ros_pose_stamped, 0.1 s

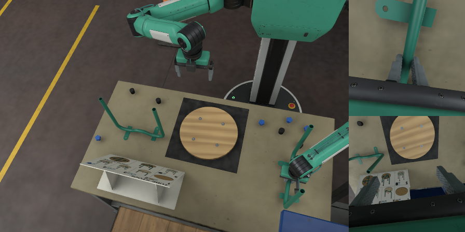R 463 -333 533, 0 0 -100, 0 100 0, 110. L 637 128 39, -1 -1 -100, -8 -100 1, 18. Base. Camera 1108 -142 1431, -44 -22 -87, -24 96 -12
right_pose: {position: {x: 0.4625, y: -0.3327, z: 0.5331}, orientation: {x: 0.000, y: -1.000, z: -0.001, w: 0.001}}
right_gripper: {position: 0.1100}
left_pose: {position: {x: 0.6368, y: 0.1284, z: 0.0393}, orientation: {x: 0.999, y: -0.040, z: -0.007, w: 0.005}}
left_gripper: {position: 0.0185}
base: {forward: 0.0000, left: 0.0000, turn_left: 0.000}

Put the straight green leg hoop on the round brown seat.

right_pose: {position: {x: 0.4619, y: -0.3327, z: 0.5332}, orientation: {x: 0.000, y: -1.000, z: 0.000, w: 0.000}}
left_pose: {position: {x: 0.6366, y: 0.1282, z: 0.0482}, orientation: {x: 0.999, y: -0.040, z: -0.005, w: 0.005}}
left_gripper: {position: 0.0088}
base: {forward: -0.0001, left: 0.0000, turn_left: 0.000}
